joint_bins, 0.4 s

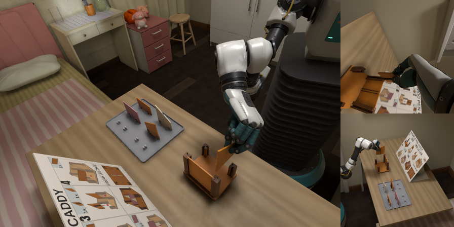R joints 50 12 107 34 -95 -59, 643 -235 197, 58 -20 -79, 43 90 9, 1, tips 15 37 125, 24 51 126, 6 54 125, -10 41 62, -22 40 56. Torso joints 221. Base. Camera 932 -211 601, -59 -39 -71, -45 89 -11

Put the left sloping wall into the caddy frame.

124 126 128 126 131 124 0 128 128 128 128 128 128 128 128 128 128 128 128 128 128 128 128 128 128 128
